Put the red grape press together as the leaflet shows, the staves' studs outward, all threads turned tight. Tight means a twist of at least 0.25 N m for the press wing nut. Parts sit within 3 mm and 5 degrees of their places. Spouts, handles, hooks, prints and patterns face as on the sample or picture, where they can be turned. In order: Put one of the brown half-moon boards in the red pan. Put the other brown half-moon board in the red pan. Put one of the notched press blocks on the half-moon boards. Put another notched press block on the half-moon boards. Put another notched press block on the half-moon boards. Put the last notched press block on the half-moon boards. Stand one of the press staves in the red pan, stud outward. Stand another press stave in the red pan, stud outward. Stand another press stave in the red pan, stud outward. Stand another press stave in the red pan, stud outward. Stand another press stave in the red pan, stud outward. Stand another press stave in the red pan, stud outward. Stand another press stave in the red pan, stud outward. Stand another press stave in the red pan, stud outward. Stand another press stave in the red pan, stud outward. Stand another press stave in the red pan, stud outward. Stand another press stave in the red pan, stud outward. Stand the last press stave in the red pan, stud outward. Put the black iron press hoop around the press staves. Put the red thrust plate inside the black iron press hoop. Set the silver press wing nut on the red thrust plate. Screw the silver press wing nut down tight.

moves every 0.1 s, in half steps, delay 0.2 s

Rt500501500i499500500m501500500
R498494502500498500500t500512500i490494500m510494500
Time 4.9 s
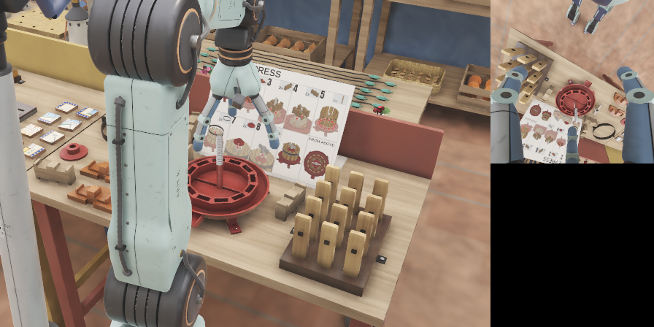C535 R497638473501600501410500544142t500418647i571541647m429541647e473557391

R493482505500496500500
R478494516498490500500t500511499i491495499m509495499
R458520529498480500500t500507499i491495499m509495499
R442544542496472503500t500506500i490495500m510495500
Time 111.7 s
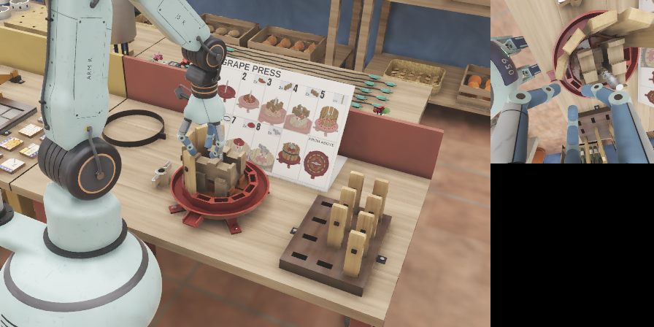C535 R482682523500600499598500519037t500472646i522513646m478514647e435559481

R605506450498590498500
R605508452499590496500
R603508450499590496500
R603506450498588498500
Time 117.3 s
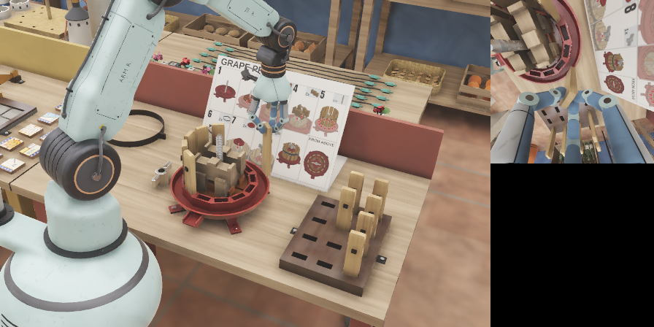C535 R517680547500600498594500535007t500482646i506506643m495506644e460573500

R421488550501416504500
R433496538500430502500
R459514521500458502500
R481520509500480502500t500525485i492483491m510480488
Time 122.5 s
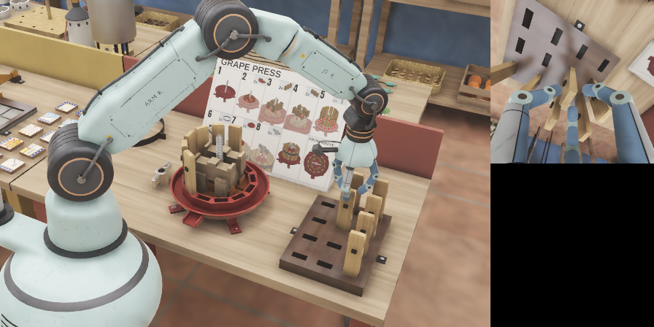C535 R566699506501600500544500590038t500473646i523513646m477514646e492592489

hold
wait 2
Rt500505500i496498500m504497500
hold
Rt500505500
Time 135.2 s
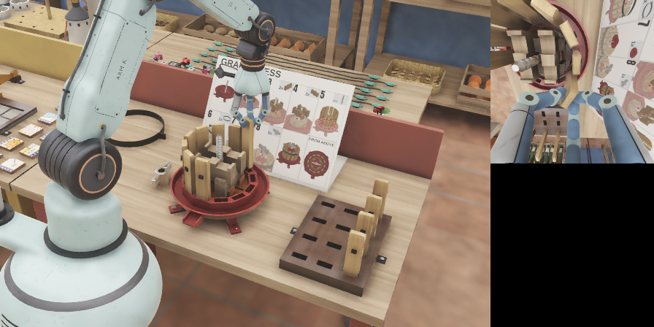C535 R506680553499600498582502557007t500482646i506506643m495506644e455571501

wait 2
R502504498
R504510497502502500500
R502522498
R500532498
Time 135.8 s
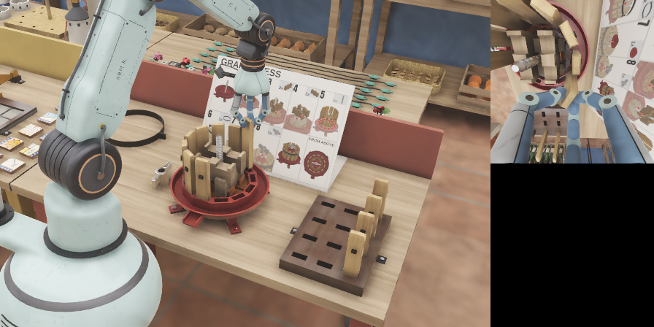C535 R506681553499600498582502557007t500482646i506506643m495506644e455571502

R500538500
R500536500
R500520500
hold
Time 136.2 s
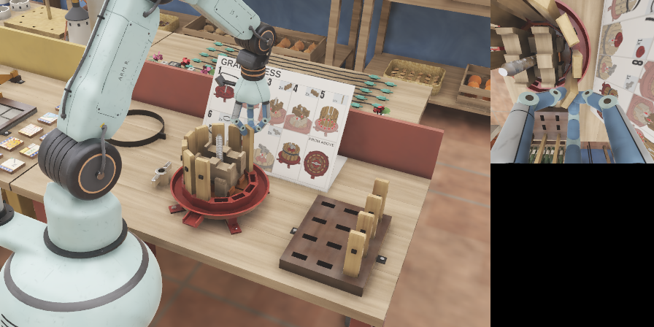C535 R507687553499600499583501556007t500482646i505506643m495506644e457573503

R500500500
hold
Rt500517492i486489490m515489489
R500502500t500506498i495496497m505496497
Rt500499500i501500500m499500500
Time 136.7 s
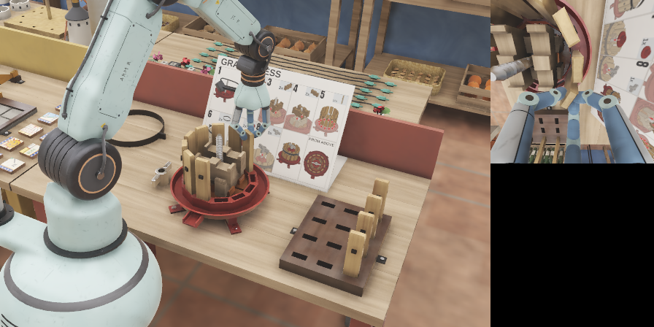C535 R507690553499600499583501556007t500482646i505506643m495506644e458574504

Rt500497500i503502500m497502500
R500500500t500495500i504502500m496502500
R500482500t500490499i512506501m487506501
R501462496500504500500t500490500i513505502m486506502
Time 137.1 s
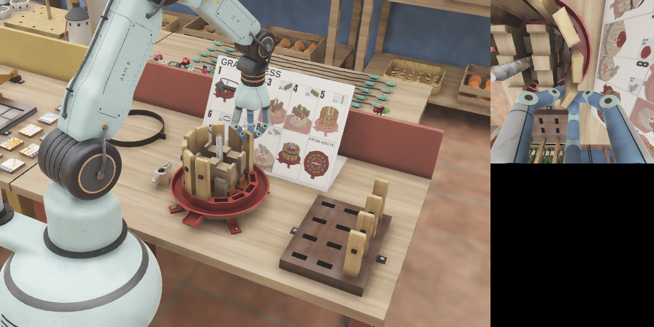C535 R507690553499600499583501556011t500479647i507507644m493507644e458574504

R517462471500524500500t500497500i512504502m488505502
R537476443500548500500i507502502
R553492416498570500500i504501501m496501501
R562504400498584498500i502501501
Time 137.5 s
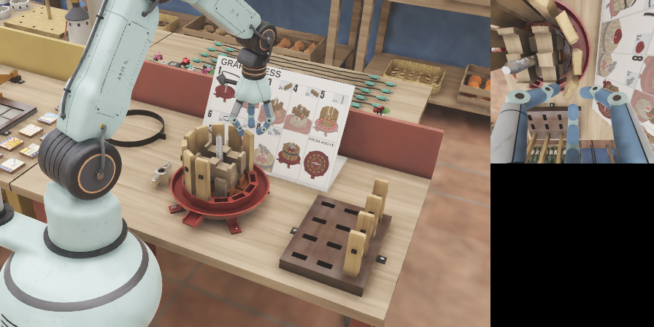C535 R508684550499600500587501550035t500470646i519512645m480513646e456571501

R567510395498590498500
R566510396498590498500
R567510395498590498500
R567510393498590498500
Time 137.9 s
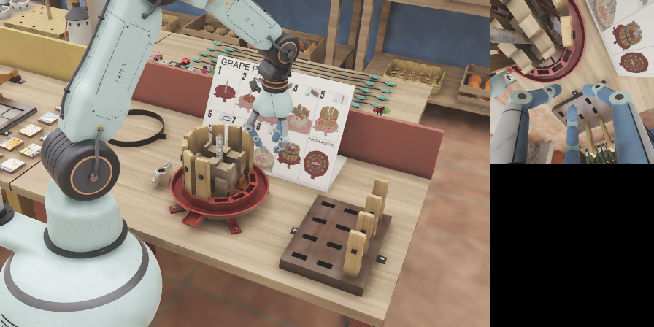C535 R521684530499600500600501493038t500472646i523513646m477514646e460570494

R567510393498590498500
R567512393498590498500
R566510398497588496500
R566510398497588496500
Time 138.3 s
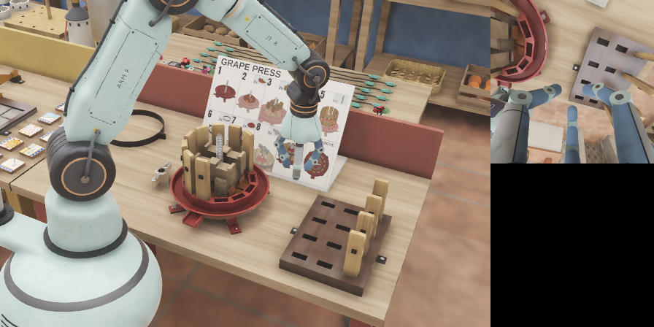C535 R535686507499600500573501432038t500473646i523513647m477514646e468572487

R566510398498588498500
R566510398500590498500
R566510398500588498500
R561512406498580498500
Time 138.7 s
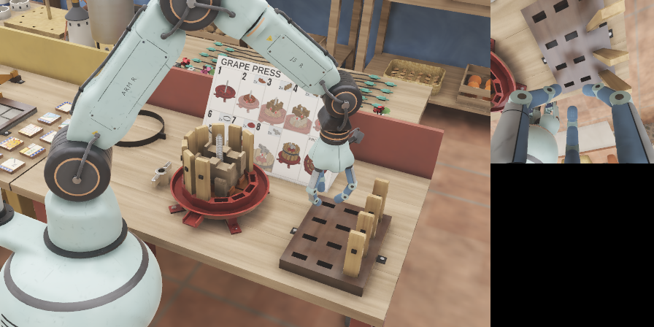C535 R550688484500600500515500401038t500473646i523513647m477514646e478576479

R540526438498554498500
R519538470498526498500
R507540493500508498500
R502536500
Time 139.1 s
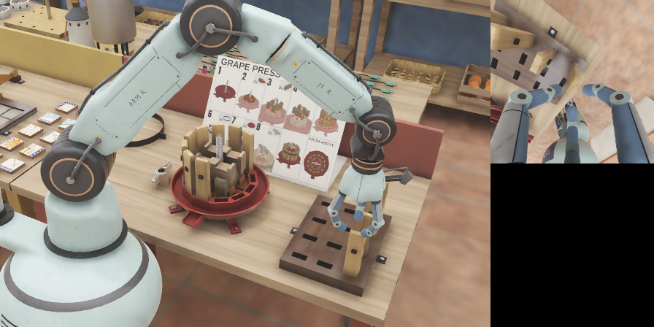C535 R562692464500600500459500409038t500473646i523513647m477514646e487583470

R500522500
hold
hold
hold
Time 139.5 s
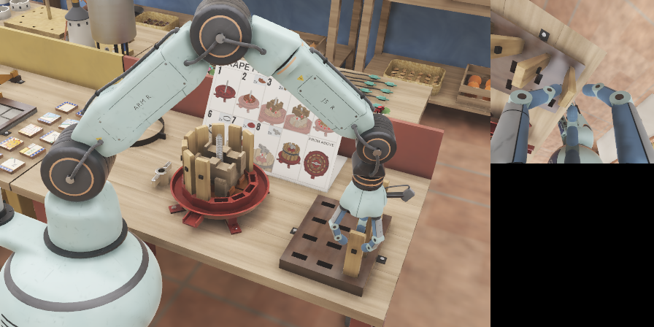C535 R562699463501600500456501410038t500473646i523513647m477514646e491586470

hold
Rt500505500i496497500m504497500
hold
Ri496497500
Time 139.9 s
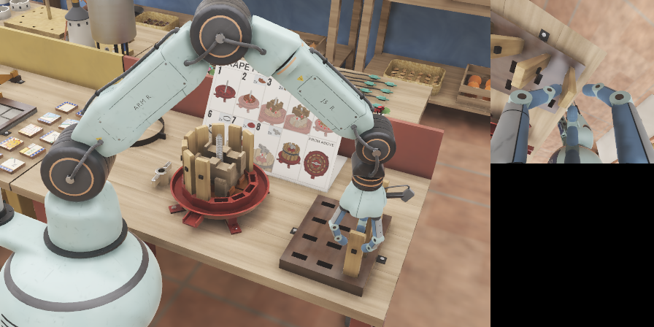C535 R562699463501600500456501410038t500473646i523513647m477514646e490586470

Rt500505500i496498500m504498500
Ri496498500m504498500
Rt500505500i496498500m504498500
Rt500505500i495497500m504498500
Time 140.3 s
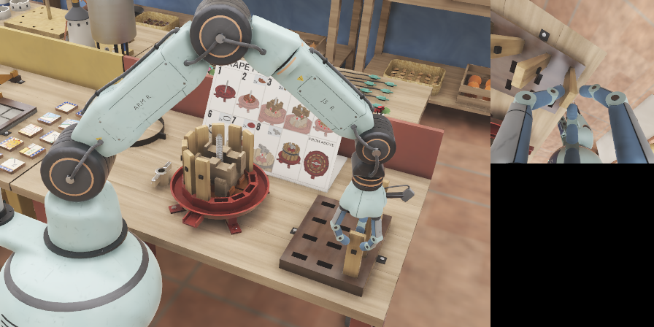C535 R562699463501600500456501410027t500479646i518510647m481511647e490586470

Rt500500501i495497500m504497500
Rt500499500i500499500m504497500
Ri501500499m505497499
Rm505497499
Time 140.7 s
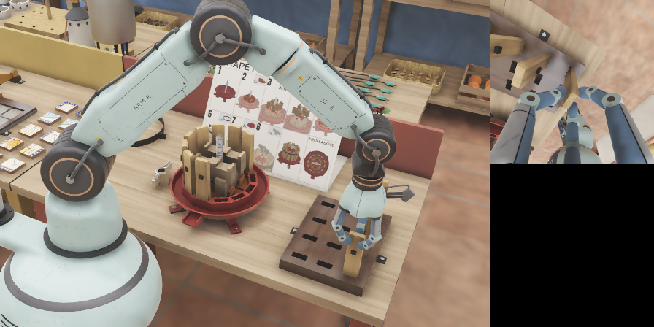C535 R562699463501600500456501410019t500481647i514509647m485509647e490586470

Rt500502499i499499499m501499499
Rt500511496i488493495m509494495
Rt500519491i478487487m518488487
R500496500t500524487i474484481m525484480
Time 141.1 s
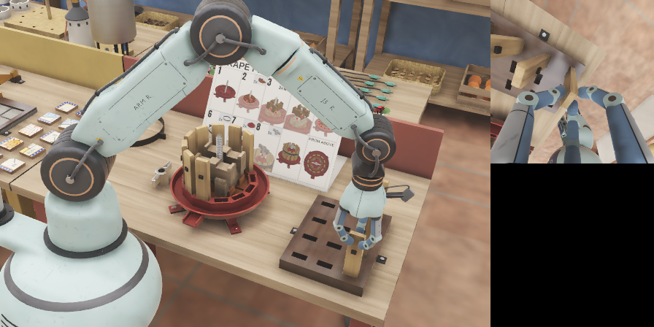C535 R562699463501600500456501410018t500480647i515509646m488508647e490586470

R500480500i481485485m520484483
R496464503t500524487i484485487m518484485
R476456516498496500500t500523488m517484486
R453458532498490500500m517483486
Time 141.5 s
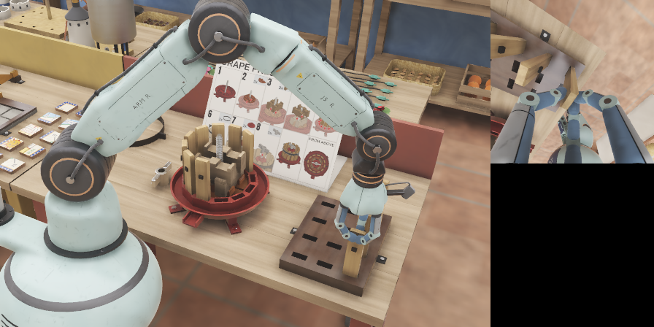C535 R562696464501600500456501410007t500482646i506507643m494506643e490585470

R425466551500484502500i485484487
R405476565502480502500t500523487m516483486
R399480572502480500500
R397480572502480500500i486484487m515482486
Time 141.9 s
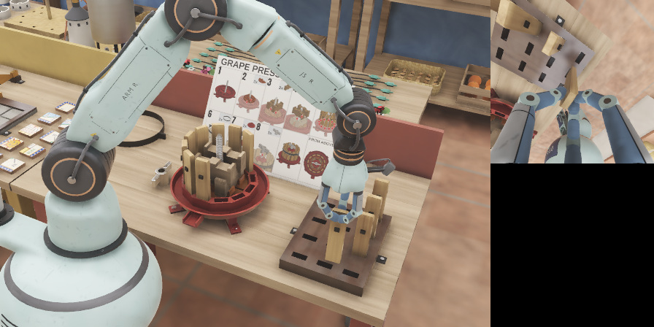C535 R551688472501600500464500407007t500482647i506506643m495506644e480577473

R397480572500480502500
R397482572500478502500
R397482572502478502500i487484488m514482486
R398480570502480502500
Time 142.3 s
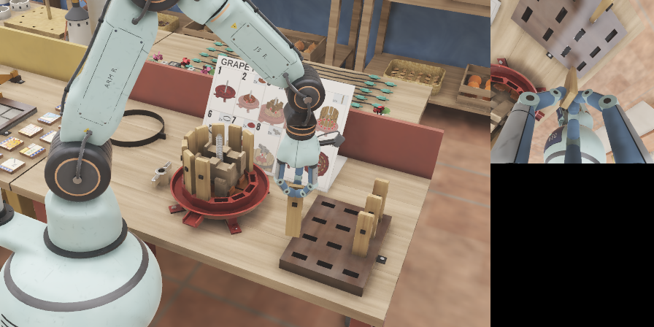C535 R528684488502600501479501402007t500482647i506506643m495506644e462567479

R398480570502480502500
R401480572502480502500t500524486m513481487
R402482569502480502500i488484489
R411486564502480502500
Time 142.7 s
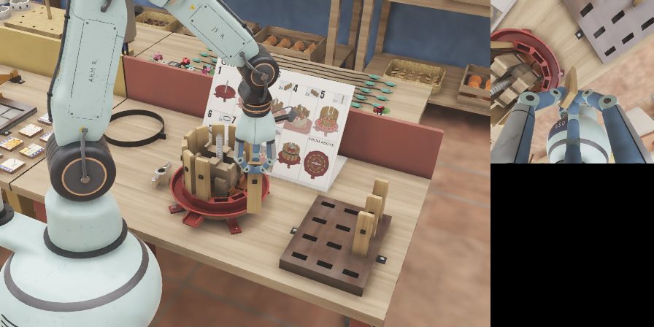C535 R506680503502600502495502400007t500482647i506506643m495506644e444561480

R437502545502486502500t500525486i489484489m512481487
R468516524
R490514510501498504500
R499506504i490484490m511480488
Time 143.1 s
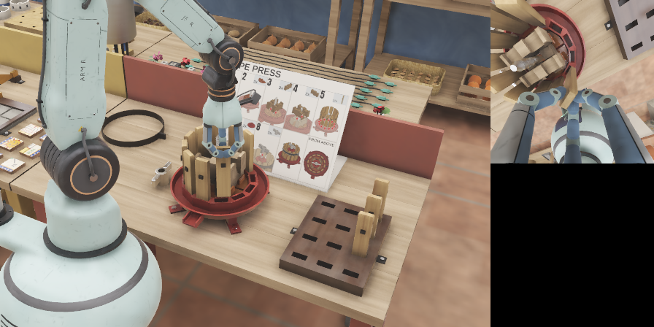C535 R490679515502600503507502400007t500482647i506505643m494505644e433558477

hold
hold
hold
R500500500t500526485i491483490m510480488
hold
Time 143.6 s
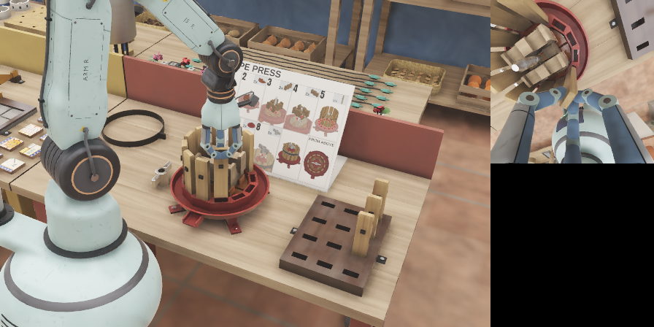C535 R489680516500600503507503400007t500481647i506505644m494505644e435559479

hold
R500504500500500498500i492483491m509480489
R500510498
R498522498500502498500
R500532500
R500538502i493482491
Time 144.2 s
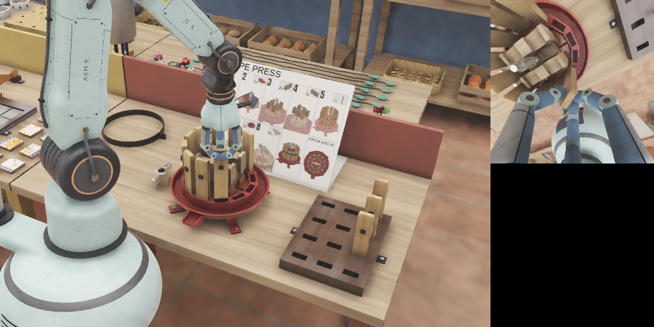C535 R489681516501600503507503400007t500481647i506505644m494505644e435559479

R500536500
R500522500
hold
hold
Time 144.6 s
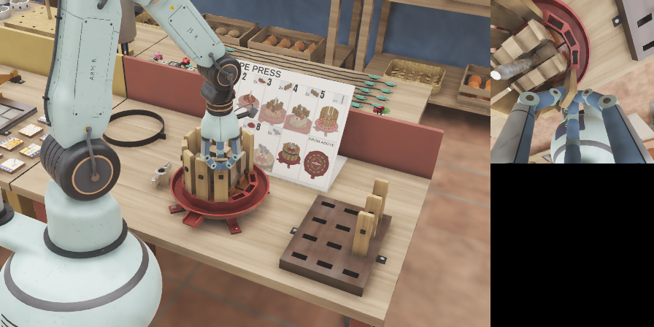C535 R489689516502600502506502400007t500481647i507505644m494505644e440560483

R500500500t500521489i493489494m509488492
Rt500507497i498495498m502495498
Rt500499500i501500500m499500500
R500498500t500497500i503501500m497501500
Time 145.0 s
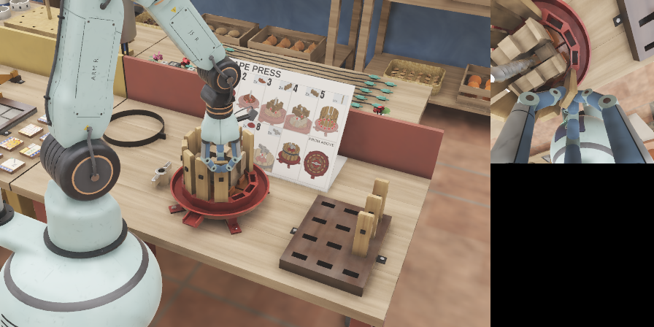C535 R489690516502600502506502400008t500481647i507505644m494505644e440560483

R500482500t500496500i504502500m496502500
R504464497t500490499i515508501m484508501
R526462487500504500500t500490499i515508502m484508502
R556476474498510500500t500497500i512506502m487506502
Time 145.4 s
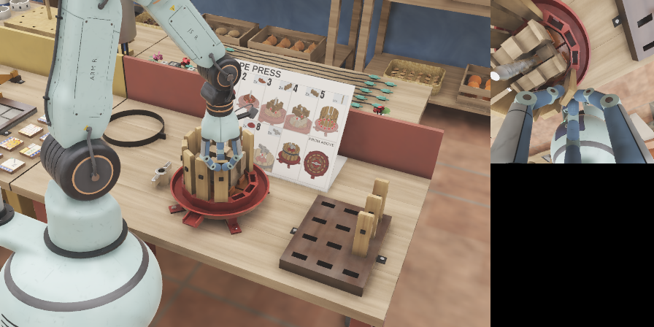C535 R489687516502600503506503400015t500477647i510507644m491507644e439560482

R587492465498516500500t500502500m494502501
R606506456500520500500
R611512451500520500500
R615512450498520500500
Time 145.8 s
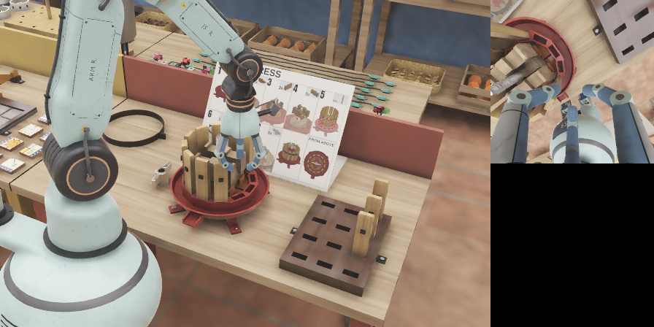C535 R503683510501600502497502400039t500472647i523514646m477514646e442560481

R615512450498522500500
R615512450498522498500
R615512450498520498500
R613512450498520498500
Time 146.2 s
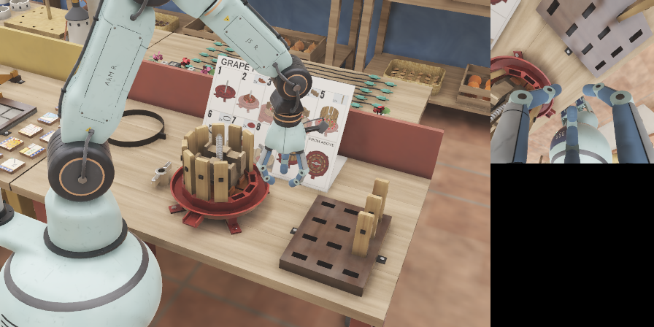C535 R528685498500600502481502402038t500472647i523514646m477513646e459566483

R615512450498522498500
R616512452500522498500
R610512453500520498500
R598514457498518498500
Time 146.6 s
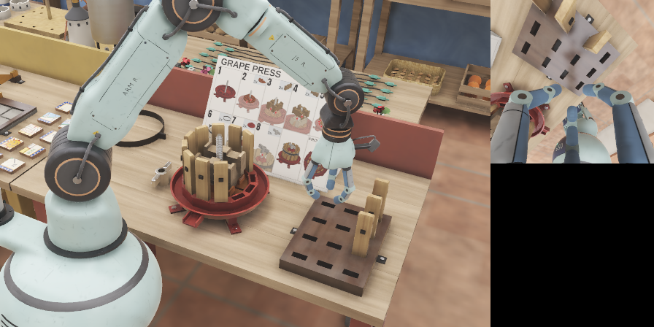C535 R553688487500600500466501406038t500473647i523514646m477513646e477576481

R564526473498512498500
R529540489
R508542499
R500536502
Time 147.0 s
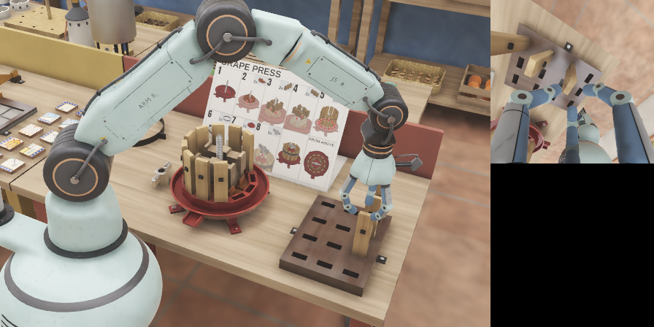C535 R570693479500600500456500410038t500473647i523514646m477513646e491588477

R500520502
R500506500
hold
hold
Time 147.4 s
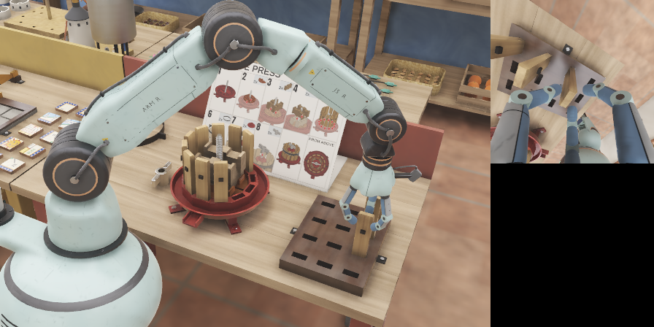C535 R570699480501600500456500410038t500473647i523514646m477513646e494591477

Rt500505500i497498500m504498500
hold
Rt500505500i497498500m504498500
Rt500505500i497498500m504498500
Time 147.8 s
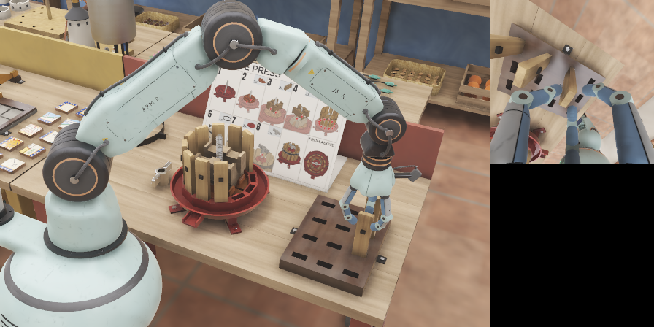C535 R570699479501600500456500410035t500475647i522513646m478513646e494591477

Rt500505500i497498500m504498500
Rt500505500i497498500m504498500
Rt500505500i496498500m504497500
Rt500503500i496498500m504497500
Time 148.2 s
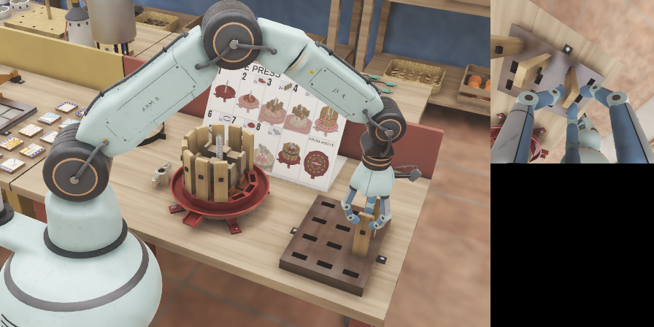C535 R570699479501600500456500410025t500481647i519511646m483510647e494591477

Rt500501500i500499500m501499500
Rt500509495i491494495m511493494
Rt500518490i481488488m520488487
Rt500523486i475484482m525484481
R500496500i481485486m519484485
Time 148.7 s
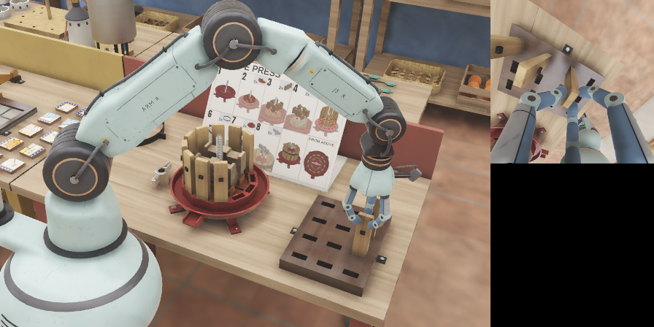C535 R570699479501600500456500410020t500483647i516510646m486509647e494591477

R500482500t500523487i487485490m513484489
R496464503500498500500t500522488i489485490m512483489
R482456515500484500500i489484490
R463458535500466500500m511482489
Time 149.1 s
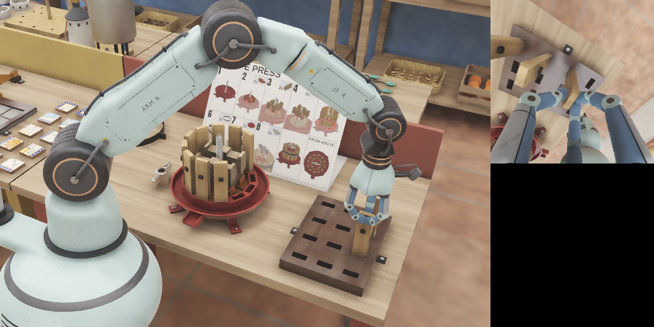C535 R570697480501600500456500410009t500485646i507509642m495509643e494591477

R441466559498442500500
R424474578498424502500t500523486i490484490m510482489
R415480587500416502500
R415482585500414502500t500524486i491484491m509482490
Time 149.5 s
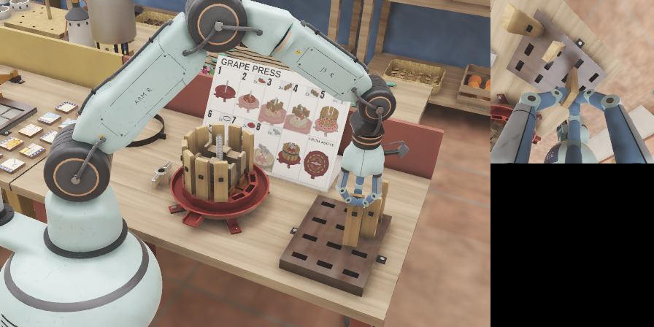C535 R563689487502600500480500402008t500484646i507508642m495508643e486583480

R415482585500414502500
R417482585501416504500i492484491m508481490
R415480587501414504500
R415480585500414502500i493483492m507481491
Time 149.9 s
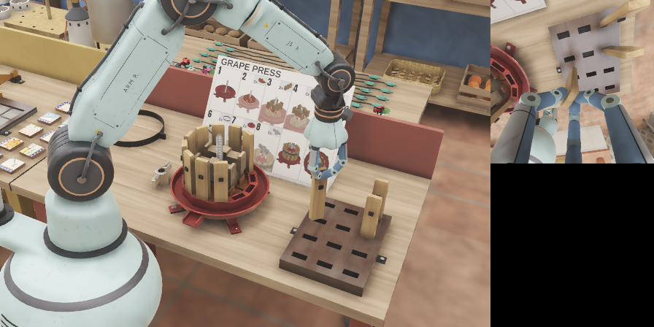C535 R545684506501600500542499409008t500484646i507507642m495508643e473575487

R417482585502416502500
R417482585503416504500t500525485i494483492m506480491
R421482582501420504500
R428484575500426502500
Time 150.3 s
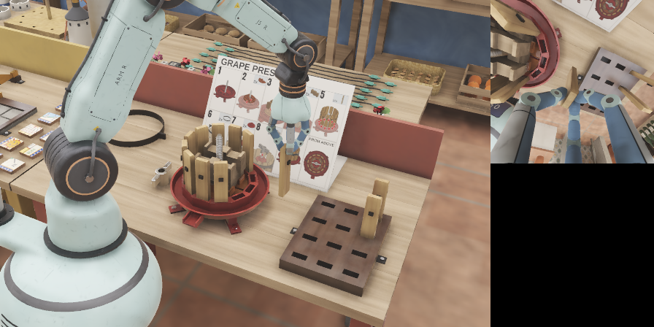C535 R526680525501600500588499453008t500483646i507507643m495507643e461570492

R452502551502450502500i495483493m504480492
R474516527503472504500
R491516510
Ri496482493
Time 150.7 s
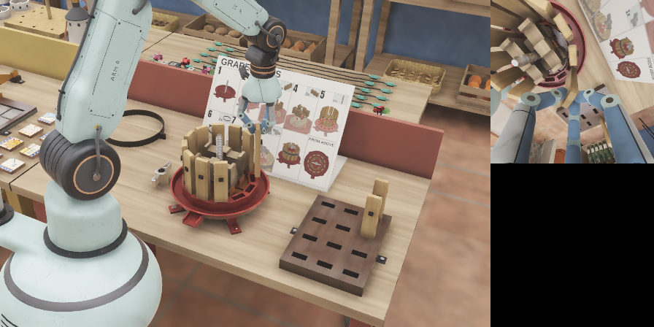C535 R512678540500600500600500503008t500483646i508507643m495507643e454568495

hold
R500500500500500500500
hold
hold
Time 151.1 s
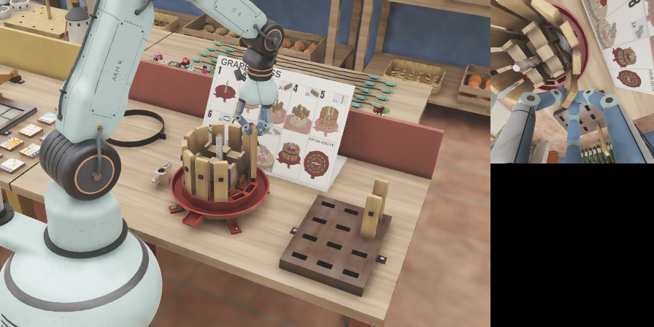C535 R510680541499600500600501507008t500483647i508507643m494507643e454568496

Rt500527484m503481492
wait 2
R502504498502504500500
R502510498502506500500
R500522498502504500500
R500534500
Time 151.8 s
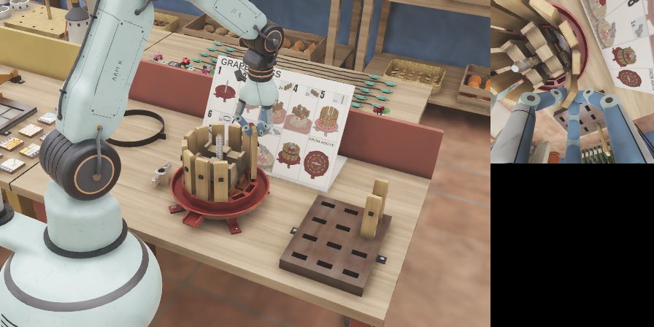C535 R511681541499600501600501505008t500483647i508507643m494507643e455568496

R500538500
R500534500
R500520500
R500506500
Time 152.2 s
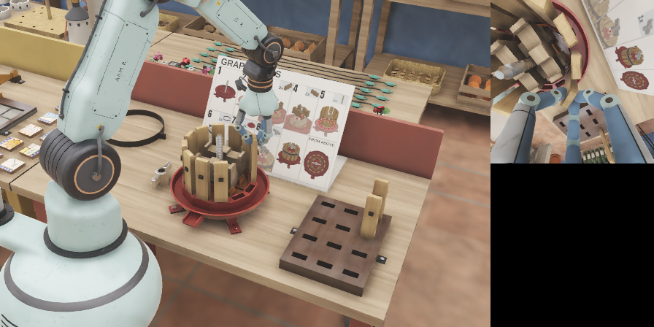C535 R511688541499600501600501504008t500483647i508507643m494507643e457570498

Rt500527482i497483493
hold
Rt500522488i495490495m504488495
R500502500t500508497i499496499m501496499
Rt500499500i501500500m499500500
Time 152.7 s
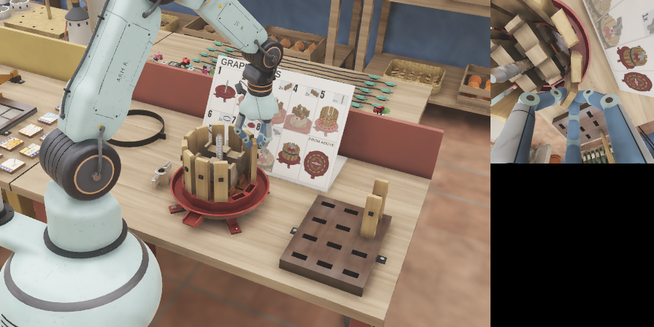C535 R511690541499600501600501504008t500483646i508506643m494507643e458571499

Rt500497500i503501500m497501500
R500500500t500495500i505502500m495502500
R500482500t500491500i513506502m485506502
R504462497500504500500t500491500i514506503m484506503
